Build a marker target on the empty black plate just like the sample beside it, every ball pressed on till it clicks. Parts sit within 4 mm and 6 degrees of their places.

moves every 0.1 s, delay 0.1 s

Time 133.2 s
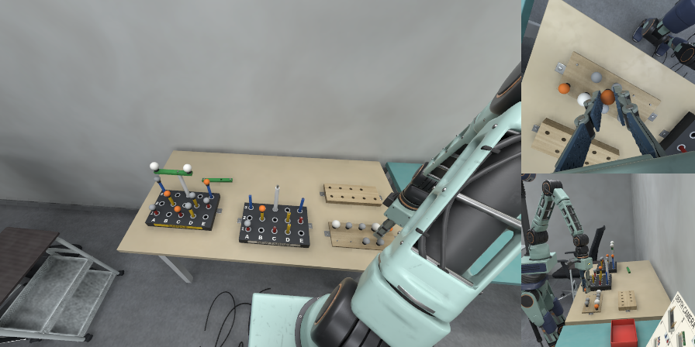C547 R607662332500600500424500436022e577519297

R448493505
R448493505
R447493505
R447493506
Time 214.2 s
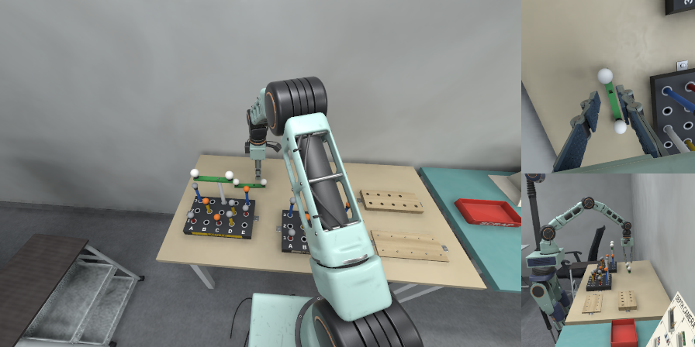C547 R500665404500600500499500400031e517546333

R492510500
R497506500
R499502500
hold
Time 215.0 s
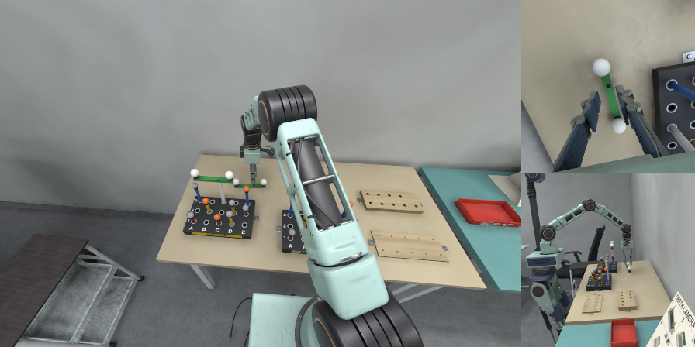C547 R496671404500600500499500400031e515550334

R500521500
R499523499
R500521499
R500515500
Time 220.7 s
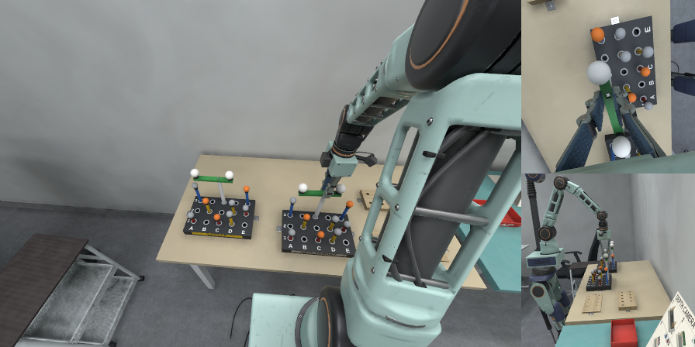C547 R561637357498600500498500400017e545508294

R502502500500504502500
R500501500499505500500
R497500500500504498500
R495500500500501497500
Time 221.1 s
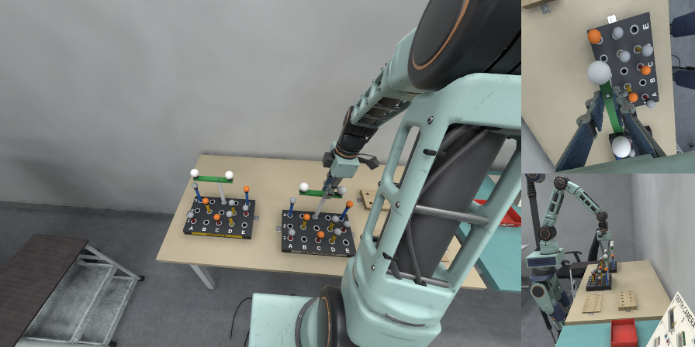C547 R561638357497600500491500400017e546509295

R495500500500500496500
R496502500
R498504500
R500505500
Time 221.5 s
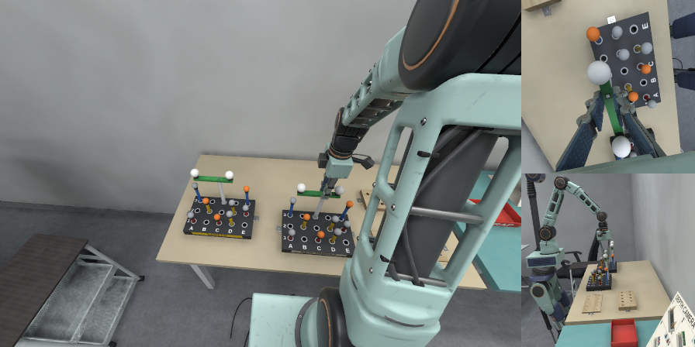C547 R560639357501600501491501400017e544509294

R500500500
R500500500
hold
hold
hold
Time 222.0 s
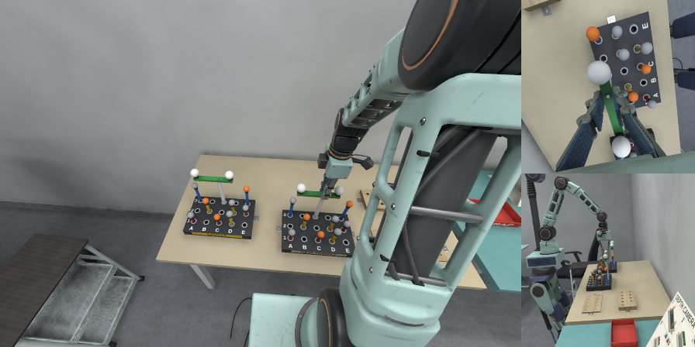C547 R560639357501600501491501400017e544509295

hold
hold
hold
hold
R499500500500500500514
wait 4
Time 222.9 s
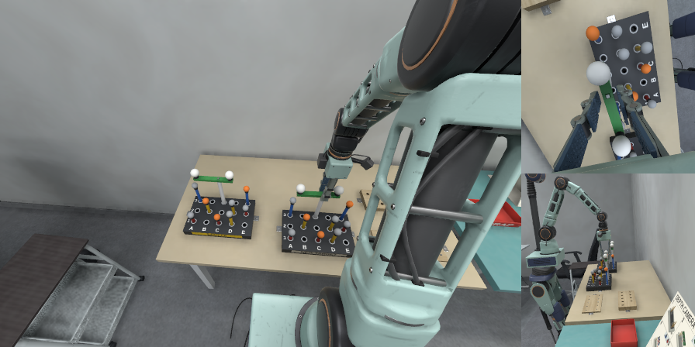C547 R560639357501600501491501400031e544509295

R500495500
R500489500500500500540
R500477500500500500540
R501466500500500500540
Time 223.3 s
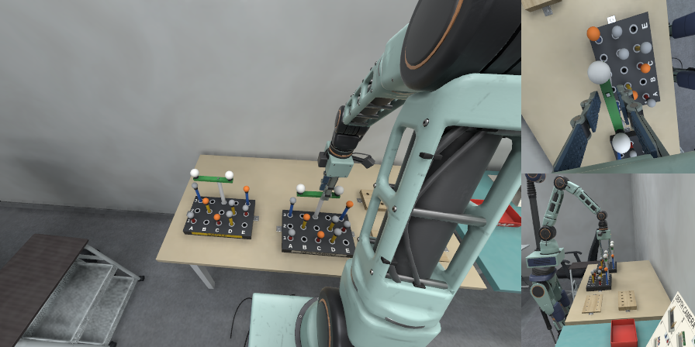C547 R560637357501600501491501400031e544508293

R502456496499500500540
R504453491499500500540
R506454484500500500540
R507460478500500500540
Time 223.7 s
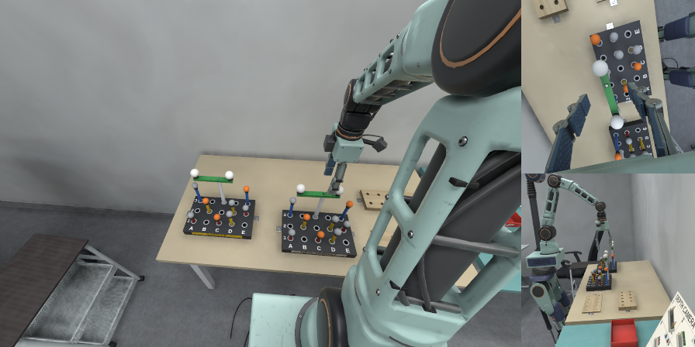C547 R560619355501600501491501400076e543504281

R508469475499500500540
R509477476499500500533
R507486481
R504492487
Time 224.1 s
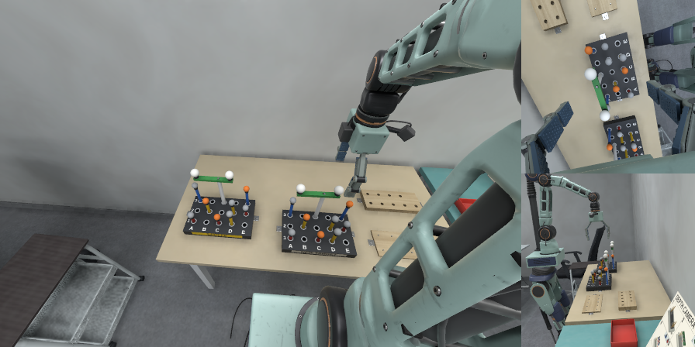C547 R564604345501600501491501400133e541501266

R502496494
hold
hold
hold
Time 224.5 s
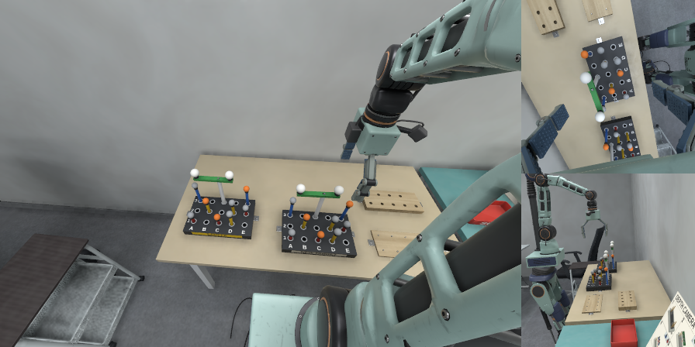C547 R565602341501600501491501400138e541500263

hold
hold
hold
hold
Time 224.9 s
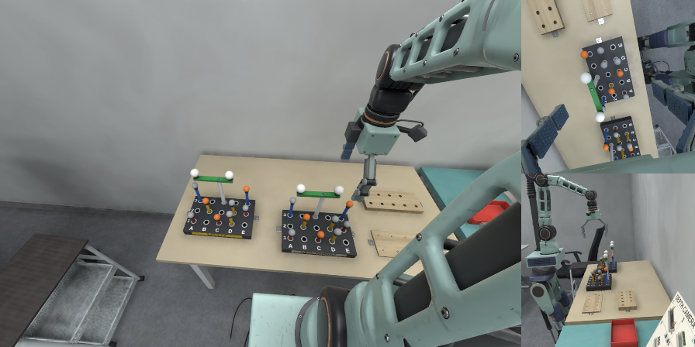C547 R565602342501600500491501400138e541500263

hold
hold
hold
hold
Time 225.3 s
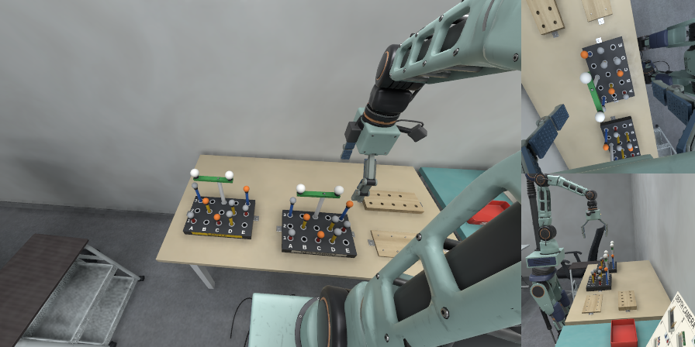C547 R565602342501600500491501400138e541500263

done
